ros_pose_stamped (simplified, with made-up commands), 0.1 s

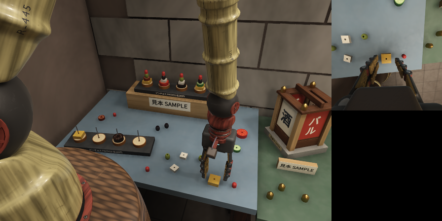R 464 -212 51, 1 0 -100, -2 -100 0, 54. Base. Camera -76 -282 685, 75 32 -58, 36 -93 -5
pose: {position: {x: 0.4645, y: -0.2122, z: 0.0512}, orientation: {x: -1.000, y: 0.010, z: -0.003, w: 0.001}}
gripper: {position: 0.0545}
base: {forward: 0.0000, left: 0.0000, turn_left: 0.000}

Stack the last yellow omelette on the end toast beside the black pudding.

pose: {position: {x: 0.4643, y: -0.2120, z: 0.0431}, orientation: {x: -1.000, y: 0.010, z: -0.003, w: 0.000}}
base: {forward: 0.0002, left: 0.0000, turn_left: 0.000}
